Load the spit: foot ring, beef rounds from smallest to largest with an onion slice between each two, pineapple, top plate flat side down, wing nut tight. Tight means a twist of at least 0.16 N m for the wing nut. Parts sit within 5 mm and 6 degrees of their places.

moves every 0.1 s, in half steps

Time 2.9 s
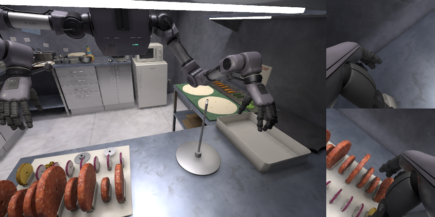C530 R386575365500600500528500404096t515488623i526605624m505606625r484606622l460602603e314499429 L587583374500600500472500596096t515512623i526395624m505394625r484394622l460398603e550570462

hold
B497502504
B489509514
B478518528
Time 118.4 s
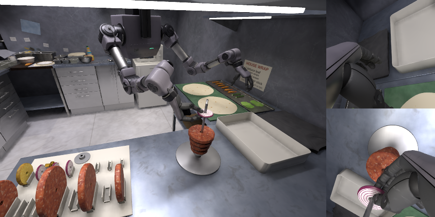C530 R540585384598518512483598490003t514538624i521557625m505556625r488543556l472540551e460578450 L633596493500600500437500578096t515512623i526395624m505394625r484394622l460398603e563584560

R500576497499490512500
R501556498497492520500
R505538496494492528500
R505526496493492532500t501510497i500495498m500495498
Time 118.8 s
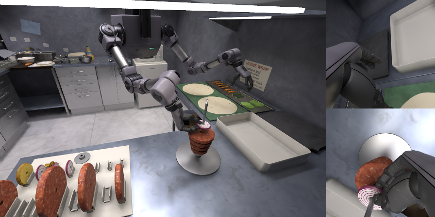C530 R540597383593533518469594486003t514538624i521557625m505556625r488543556l472540551e463576449 L633596493500600500437500578096t515512623i526395624m505394625r484394622l460398603e563584560

R503514500495494524500t500503499i500498499m500498499
R502508501497498515500t500499500i500501500m500501500
hold
Ri500501500m500501500
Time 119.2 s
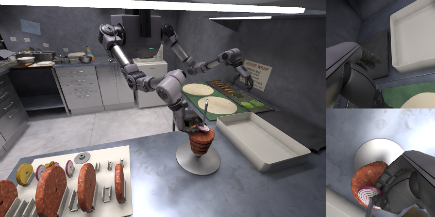C530 R540599383589542519461591484006t514536624i521558625m505557625r488543556l472540551e467572449 L632596493500600500437500578096t515512623i526395624m505394625r484394622l460398603e563584560

Rt500499500i500501500m500501500
Rt500497500i500503500m500503500
Ri500503500
Rt500497500
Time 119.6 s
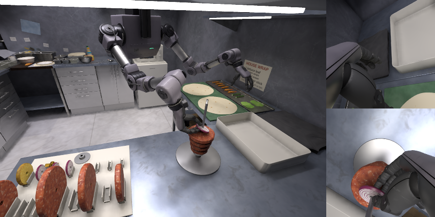C530 R540599383589542519461591484010t515535624i522561625m505560625r488543556l472540551e467572449 L632596493500600500437500578096t515512623i526395624m505394625r484394622l460398603e563584560

Rt500497500i500499500
R500500500i500499500
R494500498t500497500
R485502497
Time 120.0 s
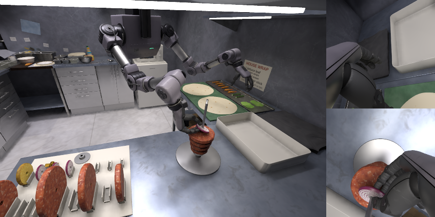C530 R539599383589542519461591484013t515532624i522560625m505560625r488543556l472540551e467572449 L633596493500600500437500578096t515512623i526395624m505394625r484394622l460398603e563584560

R472506494t499500500
R460510490t500501500m500501500
R443498486500500503500
R431486482498502506500t500499500i500502500m500504500r500499501l500499501
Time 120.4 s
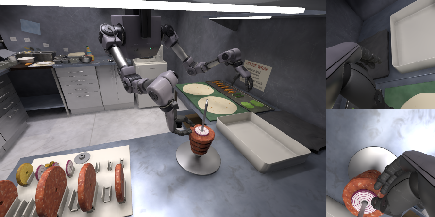C530 R530599381588543518459590484013t514533624i522560625m505561625r488543556l472540551e461575448 L633596493500600500437500578096t515512623i526395624m505394625r484394622l460398603e563584560

R431486476493506517500t500497500i500504500m500504500r500499505l500499504
R433496473488510526500i500502500m500502500r500497507l500499504
R439504472486510532500t501495500i500505500m500504500r500498507l500499505
R439508472487512535500t501497500i500502500m500502500r500499505l500499504
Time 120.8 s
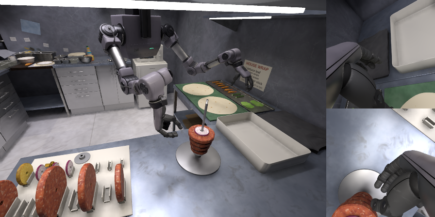C530 R515599375580560508442579480021t515529624i522565625m505565625r489540563l473539556e458577447 L633596493500600500437500578096t515512623i526395624m505394625r484394622l460398603e563584560

R439508472486512537500t501496500i500504500m500503500r500500503l500499504
R440508473484512535500m500502500
R441508472484514535500
R441508472484514535500l500499501
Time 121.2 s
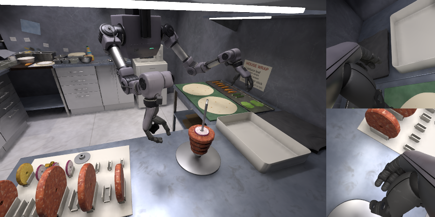C530 R501601368562578494423560479026t515526624i522568625m505568625r489540566l473538559e458576447 L633596493500600500437500578096t515512623i526395624m505394625r484394622l460398603e563584560

R443508473484512535500
R443508473481512536500
R441510472481512536500
R441512472481512536500
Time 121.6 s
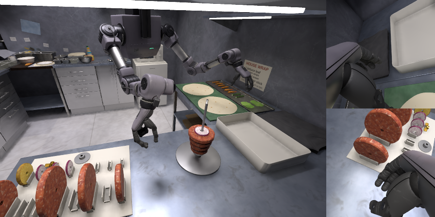C530 R488603362540589479409536480027t515526624i522568625m505568625r489540566l473537560e459577447 L633596493500600500437500578096t515512623i526395624m505394625r484394622l460398603e563584560

R441512472483510537500
R443510473483508537500
R441510472481506536500
R441512472481506536500
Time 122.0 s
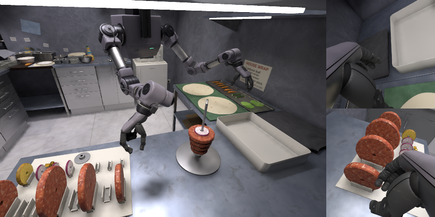C530 R475605356515593466402510482027t515526624i522568625m505568625r489540566l473537560e457578447 L633596493500600500437500578096t515512623i526395624m505394625r484394622l460398603e563584560

R438514469483506537500
R440512471483506537500
R451508476486504529500
R465508484490502520500
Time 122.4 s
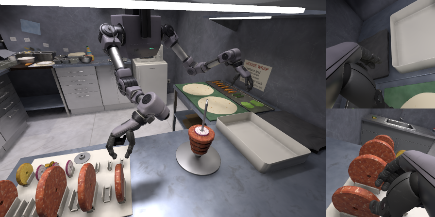C530 R463608350492590457402485486027t515526624i522568625m505568625r489540566l473537560e455578446 L632596493500600500437500578096t515512623i526395624m505394625r484394622l460398603e563584560

R480506490493500512500
hold
hold
hold
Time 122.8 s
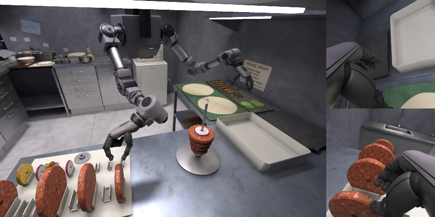C530 R461608349489588455403481486027t515526624i522568625m505568625r489540566l473537560e454579446 L633596493500600500437500578096t515512623i526395624m505394625r484394622l460398603e563584560

R502518491
R503536485501502498500
R504544481
R505540479498500499500m500498500
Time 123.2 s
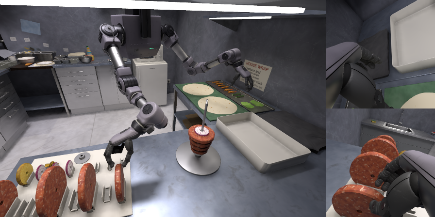C530 R462615346489589455403481487027t515526624i522568625m505568625r489540566l473537560e455576444 L633596493500600500437500578096t515512623i526395624m505394625r484394622l460398603e563584560

R503530485t500503500i500496500m500495500
R502514494t500507500i499493500
R501504498t500509500i500497500m500495500
Rt500503501i500496500m500495500
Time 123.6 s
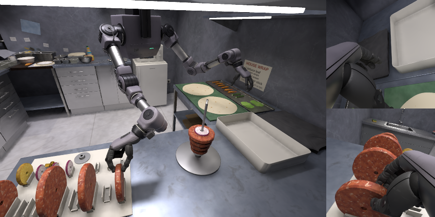C530 R462618344489588454403481487018t515531624i522564625m505563626r489540566l473537560e456573442 L632596493500600500437500578096t515512623i526395624m505394625r484394622l460398603e563584560

Rt500505498i500496499m500496498l500500499
Rt502522491i499487496m500487494r500500498l500500498
Rt505538481i498480492m500481490r500500497l500500497
R500498500t506541478i498479491m500479489
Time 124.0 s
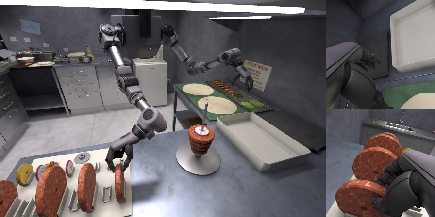C530 R462618344489588455403482487014t515533623i522562625m505562625r489540563l473537557e456573442 L632596493500600500437500578096t515512623i526395624m505394625r484394622l460398603e563584560

R500494500t506541478i498477490m500478488r500500497l500500497
R500482500r500500497
R499466502l500500498
R500438510501500498500r500501497l500500498
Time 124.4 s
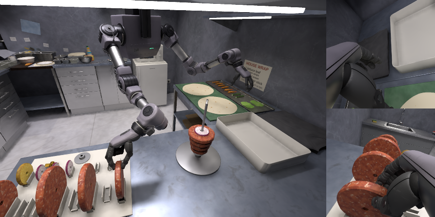C530 R462614345490589455403482487014t514533623i522561625m505561625r489540560l473537555e456574442 L633596493500600500437500578096t515512623i526395624m505394625r484394622l460398603e563584560

R505414516502500494500t507539479i498479491m500479489l500501498
R524406508506498482500t506538480m500480490r500501497l500501498
R542408494510496470500t506537481i498481492m500481491l500501498
R555410483513494465500t506536482r500501498
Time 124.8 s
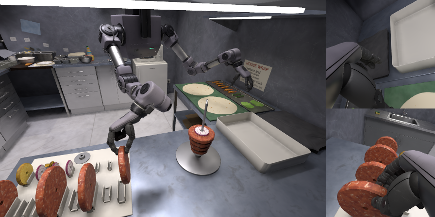C530 R468595346505591459401498484014t514532624i522561625m505561625r488542557l473538552e456573442 L633596493500600500437500578096t515512623i526395624m505394625r484394622l460398603e563584560

R557412483514494463500m500482491l500501499
R555418486513494462500t506535483i499482493r500501499
R553422489512494464500
R554426495513494462500m500483492l500501499
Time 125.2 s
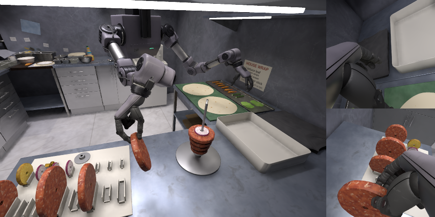C530 R481579344530590469405525481014t515532624i522561625m505561625r488543556l472539551e461560435 L632597493500600500437500578096t515512623i526395624m505394625r484394622l460398603e563584560

R553430499513494462500t506534484
R549438504513494462500
R548444508513494462500
R549450514513492462500m500484492
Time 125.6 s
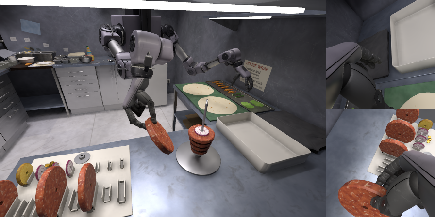C530 R493566345555581479417552481014t516532624i522561625m505561625r488543556l472540551e462550430 L632596493500600500437500578096t515512623i526395624m505394625r484394622l460398603e563584560

R549456518513492462500
R547464527513494462500t504533484i499483493
R545470533514494463500
R546478539514494461500
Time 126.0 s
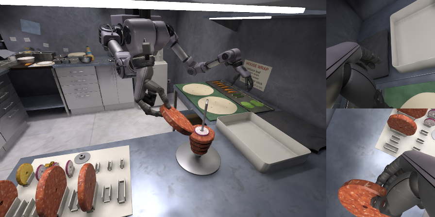C530 R504558352575565489434573483014t516532624i522561625m505560624r488543556l472540551e461549429 L633596493500600500437500578096t515512623i526395624m505394625r484394622l460398603e563584560

R545482543514494461500
R543490549514492461500t504535483i499482493
R542494554514492461500
R542500558514494461500
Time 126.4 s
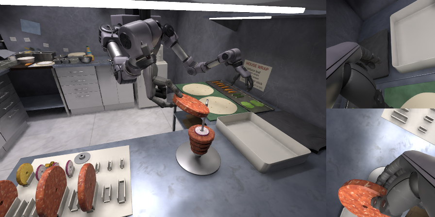C530 R514555363591542498458590489014t515532624i522561625m505560624r488543556l472540551e457556430 L632596493500600500437500578096t515512623i526395624m505394625r484394622l460398603e563584560

R542504561514494461500
R541510565514492461500
R542512568514492461500
R545514568512494464500
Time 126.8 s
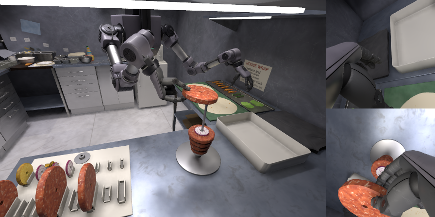C530 R523555376598517505483598496014t515532624i522561625m505560624r488543556l472540551e452568435 L632596493500600500437500578096t515512623i526395624m505394625r484394622l460398603e563584560

R548514560511494468500
R546516542507496480500
R540514520
R525508506
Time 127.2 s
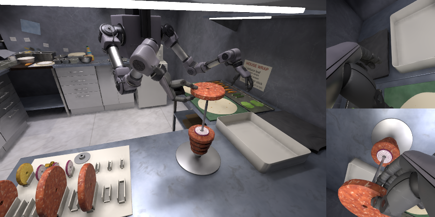C530 R532558384600506507494600500014t515532624i522561625m505560624r488543556l472540551e453575442 L633596493500600500437500578096t515512623i526395624m505394625r484394622l460398603e563584560

hold
hold
R500500500501500498500
hold
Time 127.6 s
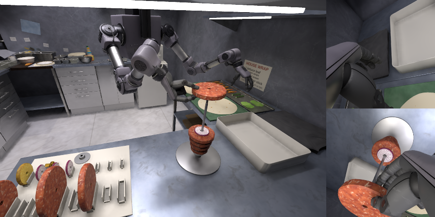C530 R533558384600505507494600500014t515532624i522561625m505560624r488543556l472540551e454575443 L632596493500600500437500578096t515512623i526395624m505394625r484394622l460398603e563584560

hold
R500508497499500502500
R500520497498500503500
R501532498498500503500
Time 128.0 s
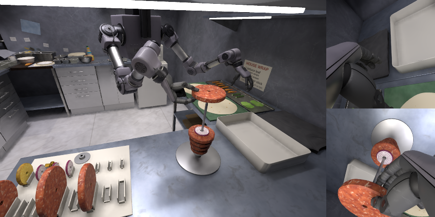C530 R532561384599507507493600499014t515532624i522561625m505560624r488543556l472540551e454575443 L632596493500600500437500578096t515512623i526395624m505394625r484394622l460398603e563584560

R501540498499500504500
R500544500
R500548500
R500560500
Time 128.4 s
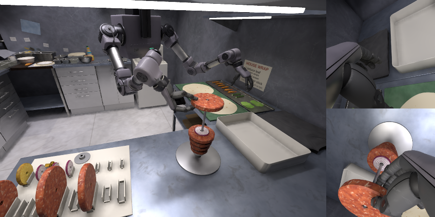C530 R533571384599509507491600499014t515532624i522561625m505560624r488543556l472540551e454578446 L632596493500600500437500578096t515512623i526395624m505394625r484394622l460398603e563584560

R500574500
R500586500
R500594500499500502500
R500590500499500512500
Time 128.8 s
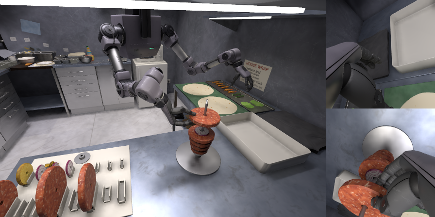C530 R533590384599511508489599498014t515532624i522561625m505560624r488543556l472540551e451584450 L632597493500600500437500578096t515512623i526395624m505394625r484394622l460398603e563584560

R500572500499500519500t503527489i499486495m500488495
R501542498498502516500t501510498i500495499m500496499
R501522498499502512500t500499500i500501500m500501500
R500506500
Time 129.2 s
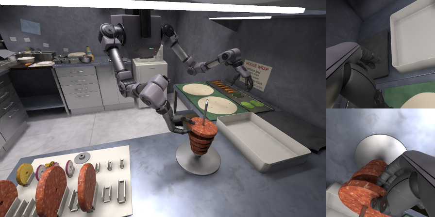C530 R533598383597521507479598498017t515530624i522562625m505562625r488543556l472540551e453584452 L632597493500600500437500578096t515512623i526395624m505394625r484394622l460398603e563584560

Rt500500499i500501500
Ri500501500m500500499
Rt500498500i500503500m500502500
Rt500495500i501505500m500505500r500499503l500499502
Rt500496500m500506500r500498506l500499504
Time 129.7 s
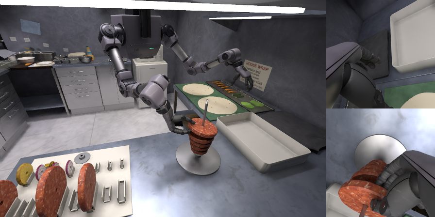C530 R533598383597522507479598498022t515528624i522565625m505564625r488542556l472540551e454584452 L632596493500600500437500578096t515512623i526395624m505394625r484394622l460398603e563584560

R494504501t500498500i500502500r500497507l500499504
R486508499m500505501r500499506l500499505
R474512498r500500504l500499504
R462510497i500499500r500500503l500499504
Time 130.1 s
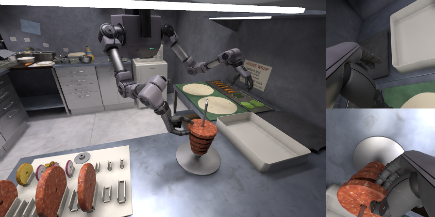C530 R530600383597521507479598498029t515526624i522568625m505570625r489540564l473538557e451585452 L633596493500600500437500578096t515512623i526395624m505394625r484394622l460398603e563584560

R446498495m500498500
R433488493499500502500i500501500m500498500
R416490490493502512500t500499500i500501500
R407500488489502524500t501509499i500496499m500496499r500500499l500500499
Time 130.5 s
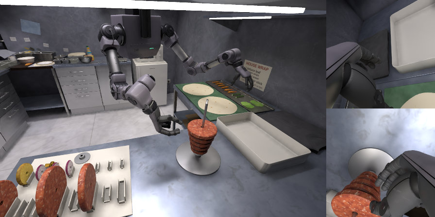C530 R516599382597525505475597496028t515526624i522569625m505569625r489540566l473538559e440588451 L632596493500600500437500578096t515512623i526395624m505394625r484394622l460398603e563584560

R404510489486504532500t500500501i500499500m500499500r500500501l500500501
R405514487485504534500t500502500i500496500m500496500r500500501
R402516488484506535500t500504499i500498500m500497499r500501500l500500501
R404516489484506535500t502518495i499492498m500491497r500500497l500500498
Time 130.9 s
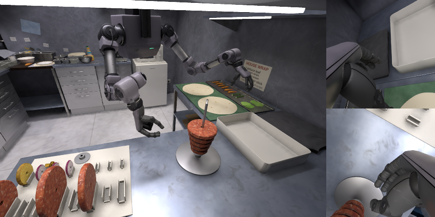C530 R496602379588547498453587488020t515529624i522565625m505565625r489540566l473538560e431591451 L633596493500600500437500578096t515512623i526395624m505394625r484394622l460398603e563584560

R404518489486508537500t500501500i500499500m500499500r500500499l500500499
R405518487486508537500t500505499i500497500m500497500
R405518487486508537500t501514494i499491497m500492497r500500498l500500498
R407518488486508537500t500497501i500501500m500501500r500500501l500500501
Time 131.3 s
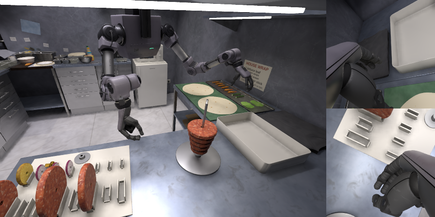C530 R475606376573567488432571482003t516541621i522559624m505559623r489540565l473538558e424593453 L633596493500600500437500578096t515512623i526395624m505394625r484394622l460398603e563584560

R407518488486510537500t499490503i500505501m500504502
R408520490487510538500m500507503
R407520488487510538500
R407520488487508538500
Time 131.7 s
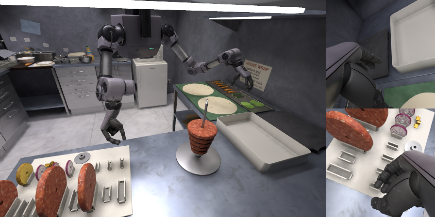C530 R455611374552582476415549481017t515531624i522564625m505563625r489540566l473538560e417594456 L633596493500600500437500578096t515512623i526395624m505394625r484394622l460398603e563584560

R408520490487508538500
R409520488487508538500
R409520488488508536500
R405522487487508538500
